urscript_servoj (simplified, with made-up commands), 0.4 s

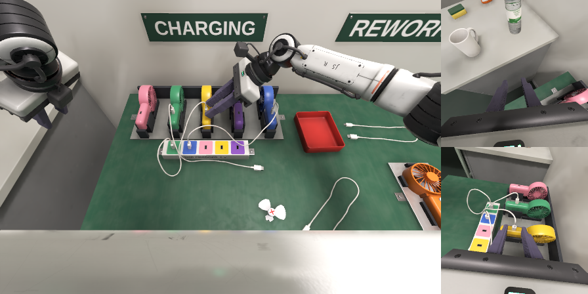R joints 73 24 -84 69 -67 55 122, 553 32 96, 0 70 -71, 100 0 -1, 38. L joints 98 61 -98 121 -115 109 126, 435 393 195, 20 54 -82, 94 -34 0, 38. Torso joints 377. Base. Head 0 58. Camera 139 0 531, 53 0 -85, 0 -100 0
right: servoj([1.2749, 0.4114, -1.4618, 1.2038, -1.1741, 0.9635, 2.1262])
right: rq_move(180)
left: servoj([1.7024, 1.0612, -1.7065, 2.1149, -2.0131, 1.9093, 2.1960])
left: rq_move(180)
set_torso([0.377])
set_base([0.000, 0.000, 0.0000])
set_head([0.0009, 1.0130])

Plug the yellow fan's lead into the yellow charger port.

right: servoj([1.2968, 0.4546, -1.4506, 1.2400, -1.1617, 0.9905, 2.1339])
left: servoj([1.6971, 1.0310, -1.6938, 2.1156, -1.9764, 1.9046, 2.1603])
set_base([0.000, 0.000, -0.0003])
set_head([0.0026, 1.0121])
